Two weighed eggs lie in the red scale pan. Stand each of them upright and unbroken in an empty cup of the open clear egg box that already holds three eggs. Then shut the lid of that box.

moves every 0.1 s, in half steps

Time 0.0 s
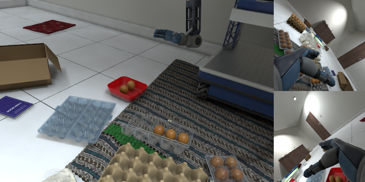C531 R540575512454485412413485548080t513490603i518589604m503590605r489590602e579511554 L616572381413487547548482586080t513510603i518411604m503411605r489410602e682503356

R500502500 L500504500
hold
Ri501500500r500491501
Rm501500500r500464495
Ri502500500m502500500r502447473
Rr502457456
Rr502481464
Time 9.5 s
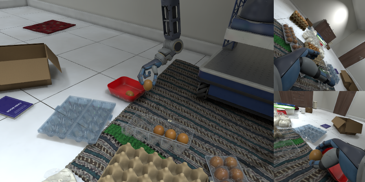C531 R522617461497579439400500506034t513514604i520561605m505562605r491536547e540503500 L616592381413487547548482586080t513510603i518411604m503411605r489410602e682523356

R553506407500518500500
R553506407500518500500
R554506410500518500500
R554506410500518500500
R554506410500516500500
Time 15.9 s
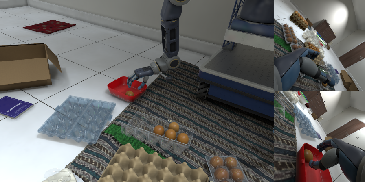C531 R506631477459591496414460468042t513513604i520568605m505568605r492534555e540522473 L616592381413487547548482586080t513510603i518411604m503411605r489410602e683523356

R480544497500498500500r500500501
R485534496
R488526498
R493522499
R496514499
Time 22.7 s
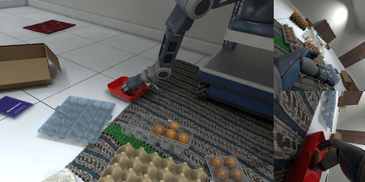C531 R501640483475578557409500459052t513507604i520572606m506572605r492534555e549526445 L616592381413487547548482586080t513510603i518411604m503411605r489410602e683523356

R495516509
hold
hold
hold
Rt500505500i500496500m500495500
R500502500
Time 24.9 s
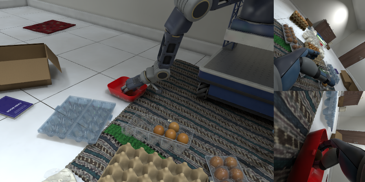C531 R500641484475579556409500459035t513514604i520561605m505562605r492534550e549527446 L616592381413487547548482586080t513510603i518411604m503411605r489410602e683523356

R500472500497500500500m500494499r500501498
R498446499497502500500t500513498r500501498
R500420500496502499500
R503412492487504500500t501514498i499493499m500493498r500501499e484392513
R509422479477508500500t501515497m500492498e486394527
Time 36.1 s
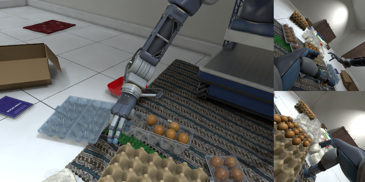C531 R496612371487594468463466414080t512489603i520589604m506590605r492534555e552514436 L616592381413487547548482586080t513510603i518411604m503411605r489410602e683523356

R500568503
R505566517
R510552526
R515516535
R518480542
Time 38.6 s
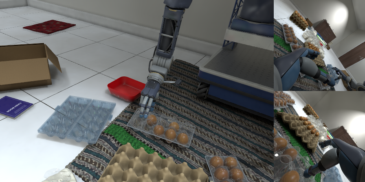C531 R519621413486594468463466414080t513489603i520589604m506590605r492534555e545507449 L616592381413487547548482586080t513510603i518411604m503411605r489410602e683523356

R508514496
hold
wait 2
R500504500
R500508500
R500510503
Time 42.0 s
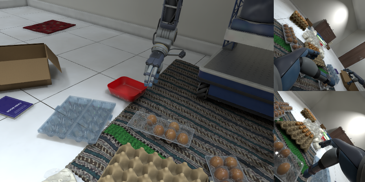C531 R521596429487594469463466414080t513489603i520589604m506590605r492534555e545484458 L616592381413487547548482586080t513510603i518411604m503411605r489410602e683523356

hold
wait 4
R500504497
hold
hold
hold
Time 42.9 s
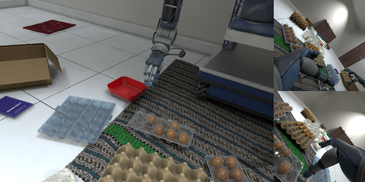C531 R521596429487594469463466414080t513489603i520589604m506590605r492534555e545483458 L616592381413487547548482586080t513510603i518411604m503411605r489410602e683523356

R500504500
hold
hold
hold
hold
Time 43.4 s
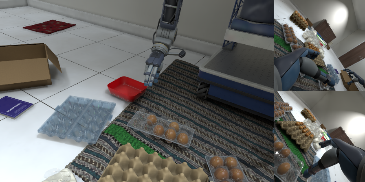C531 R521597429487594469463466414080t513489603i520589604m506590605r492534555e545483458 L616592381413487547548482586080t513510603i518411604m503411605r489410602e683523356

done
